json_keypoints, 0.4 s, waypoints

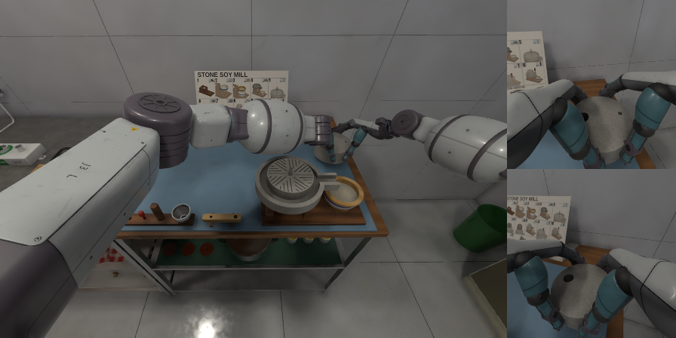R 873 -356 81, 0 51 -86, 100 5 3, 119, tips 15 -7 153, 26 139 147, 2 131 154. L 872 -306 82, 11 -49 -86, -99 -13 -6, 119, tips 15 11 151, 27 -136 149, 3 -129 155. Base. Head 0 46. Camera 205 -2 635, 69 0 -72, 0 -100 0
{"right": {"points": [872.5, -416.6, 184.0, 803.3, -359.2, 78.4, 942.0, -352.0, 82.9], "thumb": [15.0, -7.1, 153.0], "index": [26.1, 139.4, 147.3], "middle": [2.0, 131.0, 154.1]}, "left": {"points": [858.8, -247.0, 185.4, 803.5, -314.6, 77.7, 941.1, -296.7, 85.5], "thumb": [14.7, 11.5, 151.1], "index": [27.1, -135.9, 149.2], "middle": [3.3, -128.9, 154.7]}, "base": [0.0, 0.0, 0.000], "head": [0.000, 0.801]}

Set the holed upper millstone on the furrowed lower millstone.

{"right": {"points": [790.8, -339.2, 295.5, 726.9, -283.9, 189.3, 853.2, -273.0, 194.7], "thumb": [21.1, 22.0, 157.0], "index": [29.6, 117.7, 154.2], "middle": [5.3, 117.3, 155.4]}, "left": {"points": [776.9, -185.0, 295.8, 726.3, -251.0, 188.0, 853.9, -234.7, 195.1], "thumb": [21.9, -18.9, 155.3], "index": [29.6, -116.5, 154.6], "middle": [5.8, -115.5, 155.7]}, "base": [-0.1, 0.1, 0.000]}
